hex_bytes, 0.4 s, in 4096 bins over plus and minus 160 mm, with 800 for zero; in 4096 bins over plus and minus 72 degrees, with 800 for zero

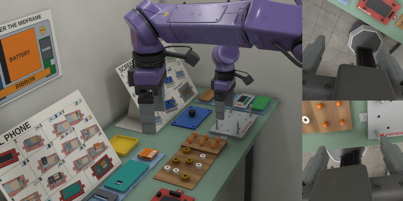R 214 660 1275, 0 100 0, 46 0 89, 94. L -24 408 778, 0 100 0, 21 0 98, 94. Base. Camera 803, -3 43 90, 100 7 0

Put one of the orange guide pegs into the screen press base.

B2777693E800800800BBD800800800800800800000800800800
